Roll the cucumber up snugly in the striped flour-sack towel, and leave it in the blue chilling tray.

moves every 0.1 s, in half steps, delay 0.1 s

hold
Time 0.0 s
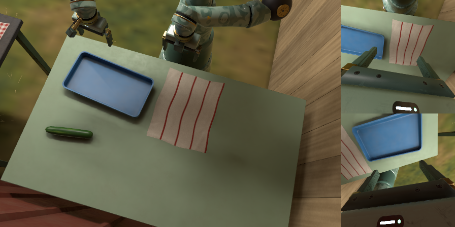C573 R439739397499600500408499539110e486686453 L520735381500600500592500461110e592678393

Re492502506
Re478504517
Re471506521
R501500502 L499498502
hold
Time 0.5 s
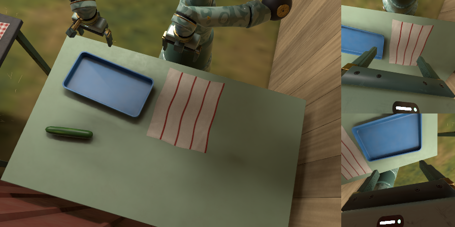C573 R439739397499600500408499539110e482686456 L520735381500600500592500461110e592678393

R502498501
hold
hold
hold
B500498505
B501494517
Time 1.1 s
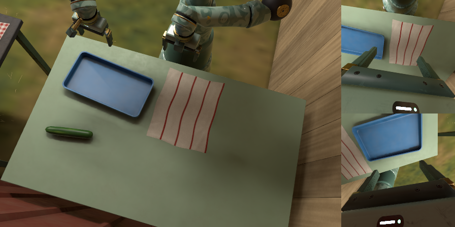C573 R439739397499600500408499539110e482687457 L520735381500600500592500461110e592679393

B502488533
B503482549
B503477561
B504475567
B504473569
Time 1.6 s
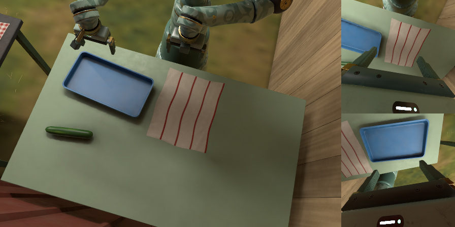C573 R443739382499600500403499524110e474687447 L525735380500600500597500476110e594679405

B504475566
B504478560
B503482549
B502487535
B501493518
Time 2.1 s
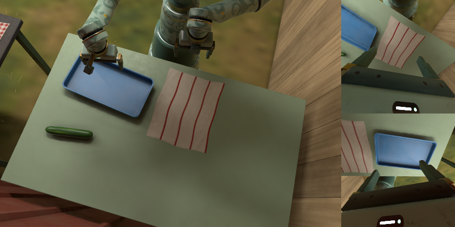C573 R450739365499600500400499504110e469687436 L531735379500600500600500496110e594679416

hold
hold
hold
hold
hold
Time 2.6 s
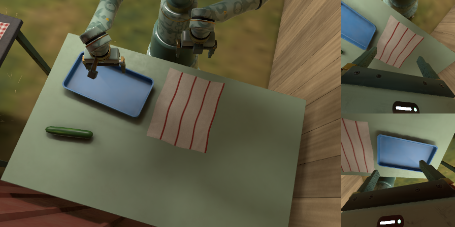C573 R452739363499600500400499501110e468687434 L533735379500600500600500499110e594679418

R489494495499492502500 L509494498500510500500
R479486487497484503493 L522486496500522500488
R464476475496472505500 L540476493500538500500
R449468466494460507494 L553468489500552500486
R439462459494452507500 L565462486500564500500
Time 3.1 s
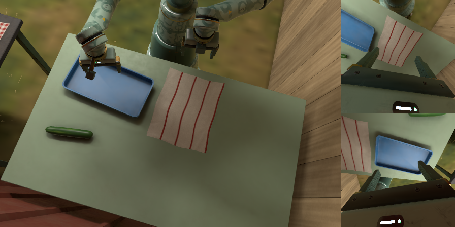C573 R448736360497600498401497489103e464686432 L537732378500600500599500484098e598677417

R435462458494450507494e437482473 L567460486500566500490
R434460455491448508500 L567460486501568498500
R432458455491448508495e455478470 L569460485501568498490
R434458455491450508500e473476465 L567460486502568501500
R436458456491450508494e484474462 L569460485502568501490
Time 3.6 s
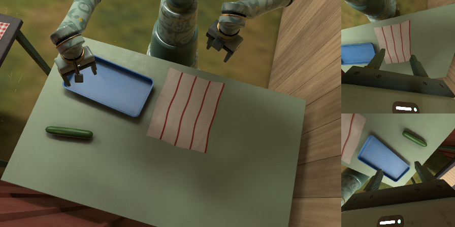C573 R429725347493599489419488442086e448680423 L556721374500600499567500426068e618668415

R436458456493448508500e487472461 L569460485500568500500
R436458456493448508494e485470458 L567460486500568500490
R434458455491448510500e484464456 L567458486501570498500
R436458456491450510495e484458456 L567458486501570498491
R440460457491452508500e482454455 L565462486500566500500
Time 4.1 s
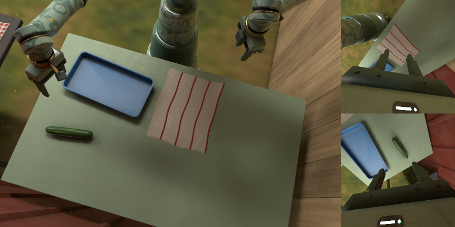C573 R413715336493598480452479415074e445673413 L573711370500600500516500401048e629661416

R445464461493454508500e481454457 L560466488500560500497
R458470471494466507500e485462466 L547472491500546500500
R474480482496478505500e491474481 L529482494500528500500
R486490492 L513492498500514500500
hold
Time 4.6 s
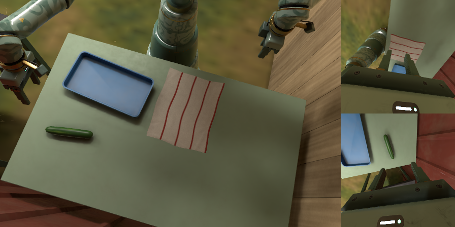C573 R401706327496596473485473405069e441662404 L587703367500600500469500405036e637655419

hold
R501500502500500500500
hold
hold
R500502500 L500502500
R500510500e511508493 L500510500e506502495
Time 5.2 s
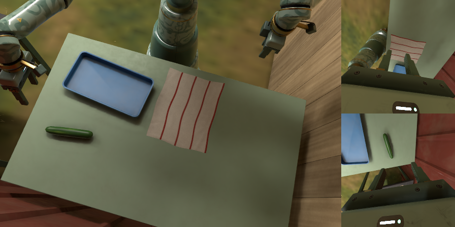C573 R400706327496596473487473405069e440661404 L587703367500600500467500406036e637655419

R500518500e515518490 L499518502e508504494
R500526500e515526492 L501526502e510512495
R500530500e511530493 L502530501e507520496
R500538500e511536493 L499540502e506528495
R500546500e512540493 L499546502e503534497
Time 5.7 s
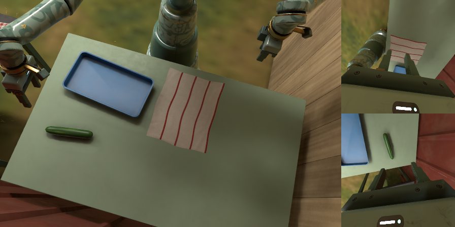C573 R400713327496596473487473405069e443666402 L587710367500600500467500406036e638658418

R500552500e512542493 L500552500e502538499
R500552500e510542495 L500552500e502538499
R500548500e507542496 L502548501e502538499
R499542502e507542496 L502542501e503538497
R499540502e507544496 L500540500e503538497
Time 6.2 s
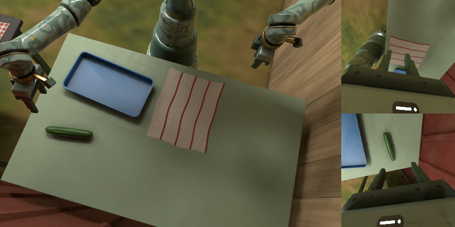C573 R400727327496596473487473405069e446677400 L587723367500600500467500406036e639668417

R500544500e505544497 L499544502e503540497
R500546500e505544497 L499546502e502540499
R500542500e507544498 L500542500e501538496
R500542500e507544496 L500542500e501538496
R499544502e507544496 L499544502e503540497
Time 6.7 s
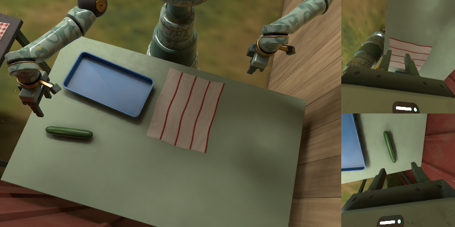C573 R400738327496596473487473405069e447689399 L587735367500600500467500406036e640678417

R499546502e507546498 L499548502e501542498
R500542500e505544497 L500542500e501540496
R500544500e506544495 L500542500e501540496
R500542500e506544495 L502542501e503540497
R500544500e506546495 L502544501e503542497
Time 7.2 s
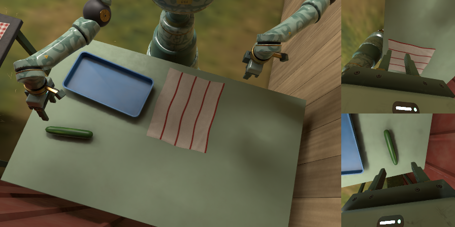C573 R400751327496596473487473405069e449701398 L587747367500600500467500406036e641689416

R500544500e506546495 L499544502e503540497
R499546502e507548496 L499548502e501542496
R499544502e507546496 L500546500e501542496
R500540500e506544495 L500540500e501540496
R500540500e506544495 L499538502e504538495
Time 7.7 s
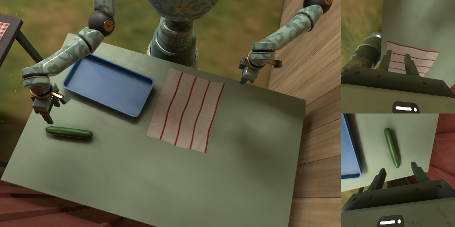C573 R400764327496596473487473405069e450715396 L587760367500600500467500406036e642702415

R500544500e507546496 L499542502e504540495
R499544502e508548494 L500544500e504542495
R499542502e508548494 L500544500e504542495
R502542501e508546494 L499544502e504540495
R502544501e508546494 L501544502e504540495
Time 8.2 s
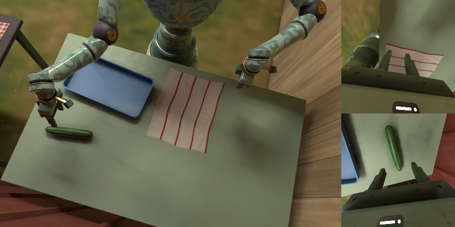C573 R400774327496596473487473405069e452725395 L587771367500600500467500406036e642711414

R500540500e506546493 L500540500e504538495
R498540499e507544492 L500540500e502538492
R498540499e509546490 L499542502e504538493
R500536500e511548491 L499538502e506538493
R502528501e511542491 L500526500e504532493
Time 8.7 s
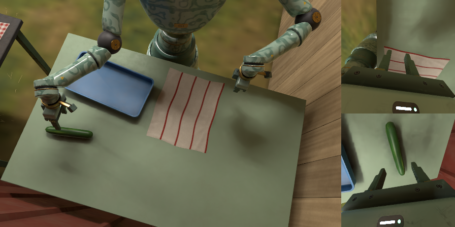C573 R400786327496596473487473405069e454740392 L587783367500600500467500406036e644723412

R499520502e509526492 L502518501e504520495
R499510502e506512493 L500512500e501508496
Re505502497
L499502502
hold
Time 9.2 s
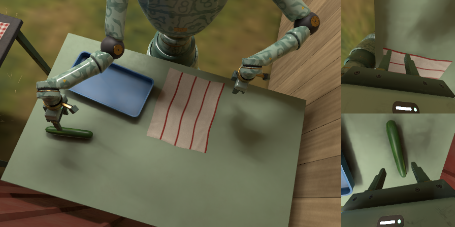C573 R400789327496596473487473405069e456744391 L587786367500600500467500406036e645726411

hold
hold
R501514496
R503530488498498501500
R506550481
R507564477500498500495
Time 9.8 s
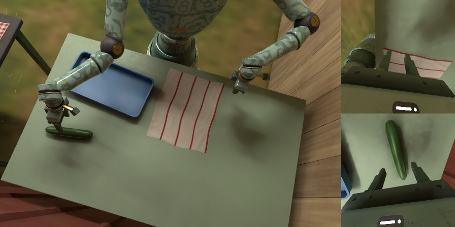C573 R401795325496596472488472405069e455744391 L587786367500600500467500406036e645726411

R504562478
R503556482498500499495
R501548488498500501500
R500538494499500502495
R499526498
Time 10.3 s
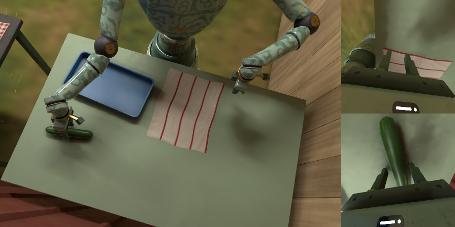C573 R402809320497596472488472405054e450742391 L587786367500600500467500406036e645726411

R498514499500500500495
R500514500
R499514498498500499495
hold
R499512498498500501495
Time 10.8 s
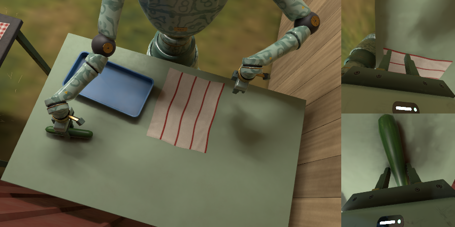C573 R402810320497596473488473405044e447741390 L587786367500600500467500406036e645726411

hold
R499510498498500499495
hold
hold
R501510498498498501495
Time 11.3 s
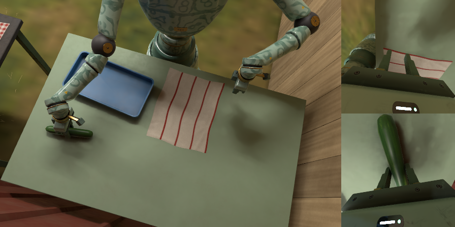C573 R402810320497596473488473405038e447741390 L587786367500600500467500406036e645726411

hold
hold
R499510498500500500505
Re491506508
Re490512514
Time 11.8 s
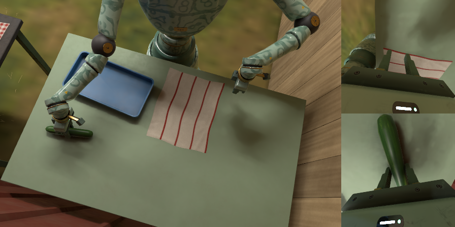C573 R402810320497596473488473405037e447741391 L587786367500600500467500406036e645726411

Re487514517
Re484512518
R500504500
R500494500
R502472499
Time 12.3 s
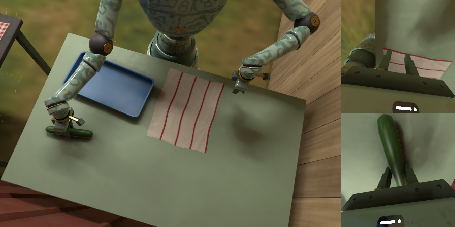C573 R401810320497596473488472405037e445744394 L587786367500600500467500406036e645726411

R504444499
R515432505e522516509
R536440511e533528516
R565460519500502500500e556538523
R593476525500504500500e574544530
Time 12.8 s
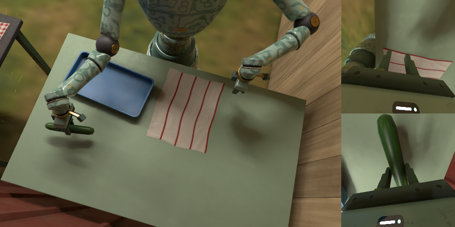C573 R407797321496596472488472405037e450748395 L587786367500600500467500406036e645726411

R612488531500504500500
R617494534501506498500e581540545
R619496535501506498500e577534550
R621496536501504498500e568530553
R623496534501504498500e543534559
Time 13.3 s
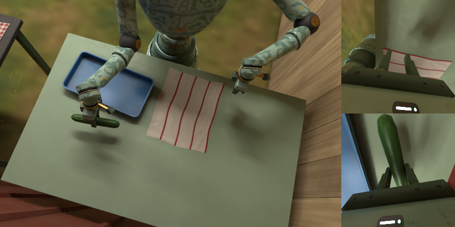C573 R439795331494596472483472406037e474760409 L587786367500600500467500406036e645726411

R623496534501506498500e524532559
R623498536e508530557
R621496536501504498500e502522549
R618496537501504498500e493518539
R620496538501504498500e493514529
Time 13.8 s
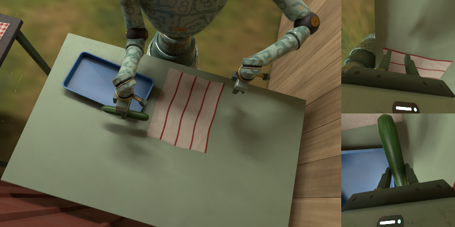C573 R467794338493596472479471407037e477767421 L587786367500600500467500406036e645726411

R618498537501504498500e499508518
R621498536501506498500e503504509
R620496538501506498500e504498499
R618496537502504499500e505496489
R618496537502504499500e510490480
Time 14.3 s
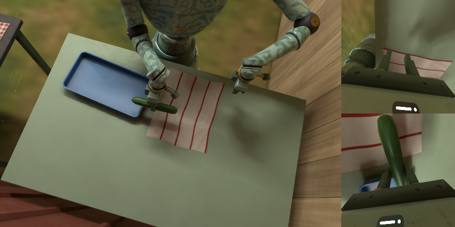C573 R498794347492596473474471408037e478769425 L587786367500600500467500406036e645726411

R620496538500506500500e519486477
R616494536e521482471
R613494535501504498500e523476463
R592496529501504498500e523476465
R563498521e519480472
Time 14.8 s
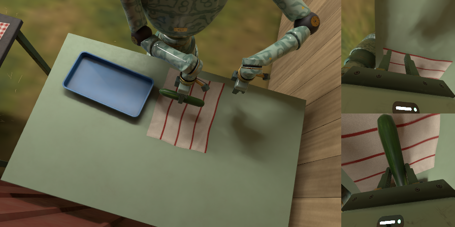C573 R529793356491596473470471409037e482764418 L587786367500600500467500406036e645726411

R536498513501502498500e509488482
R515496505
hold
hold
hold
R500514500e496500499 L500504506
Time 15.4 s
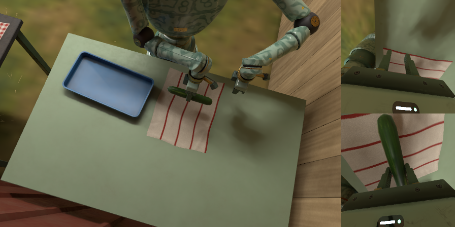C573 R535793358491596473469472409037e485762414 L587786367500600500467500406036e645726411

R501530498e496502501 L502510513
R504550495500498500500e500504508 L503518520500498500500
R504562495e500506508 L505524524
R503556497e500504508 L506526529501498498500
R501540498e497504503 L505524526
